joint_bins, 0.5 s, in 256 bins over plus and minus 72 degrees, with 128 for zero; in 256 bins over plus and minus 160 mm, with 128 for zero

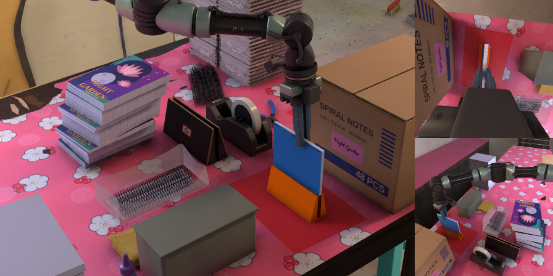R joints -49 83 -87 40 79 -83 44, 282 564 180, 7 8 -99, 71 -70 0, 6. Torso joints 614. Camera 1457 596 940, -82 -17 -54, -17 98 -4

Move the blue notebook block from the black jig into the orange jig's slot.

125 121 128 121 125 135 125 0 128
